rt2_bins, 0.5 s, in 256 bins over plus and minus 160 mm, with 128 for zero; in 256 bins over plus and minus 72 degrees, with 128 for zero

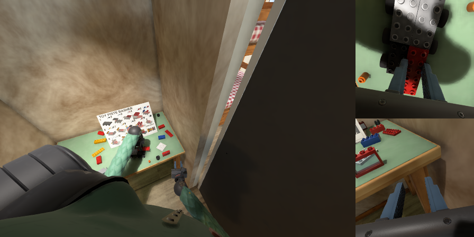R 504 210 -7, 82 47 -33, 48 -88 -5, 35. L 468 524 56, 0 1 -100, 88 47 0, 25. Base. Head 25 45. Camera 130 39 913, 64 30 -71, 42 -91 0

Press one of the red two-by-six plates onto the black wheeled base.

0 128 128 128 128 128 128 175 129 129 122 128 128 128 255 128 128 128 128 128
